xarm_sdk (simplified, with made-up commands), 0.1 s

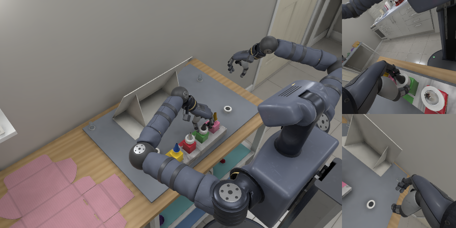R 492 -352 1111, 0 0 -100, 100 10 0, 40, tips 14 19 124, 24 74 125, 6 74 125, -10 40 66, -21 39 59. L 432 -67 986, -1 -2 -100, 62 79 -2, 29, tips 30 -25 124, 20 -74 126, 4 -64 124, -10 -43 56, -22 -42 51. Base. Camera -85 600 1985, 50 -45 -74, -67 -74 1
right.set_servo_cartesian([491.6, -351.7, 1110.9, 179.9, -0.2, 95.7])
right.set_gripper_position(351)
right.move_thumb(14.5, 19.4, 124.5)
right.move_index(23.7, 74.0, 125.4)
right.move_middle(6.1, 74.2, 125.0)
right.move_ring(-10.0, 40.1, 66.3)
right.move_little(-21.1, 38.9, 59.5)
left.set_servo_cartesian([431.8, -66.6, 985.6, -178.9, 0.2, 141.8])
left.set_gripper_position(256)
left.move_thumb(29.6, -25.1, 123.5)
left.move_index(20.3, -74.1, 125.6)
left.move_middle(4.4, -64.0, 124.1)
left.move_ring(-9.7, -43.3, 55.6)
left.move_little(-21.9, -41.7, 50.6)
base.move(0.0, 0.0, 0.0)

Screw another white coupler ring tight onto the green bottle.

right.set_servo_cartesian([489.8, -350.7, 1112.3, 179.8, -0.1, 95.7])
right.set_gripper_position(348)
right.move_thumb(14.6, 19.4, 124.5)
right.move_index(23.7, 74.1, 125.4)
right.move_middle(6.1, 74.3, 124.9)
right.move_little(-20.7, 38.9, 59.6)
left.set_servo_cartesian([427.0, -65.1, 986.4, -179.6, 0.2, 140.0])
left.set_gripper_position(125)
left.move_thumb(8.4, -50.9, 114.6)
left.move_index(22.3, -57.1, 121.6)
left.move_middle(5.8, -60.2, 122.2)
left.move_ring(-9.8, -43.5, 55.5)
left.move_little(-21.3, -41.3, 51.0)
base.move(-0.1, 0.0, 0.0)
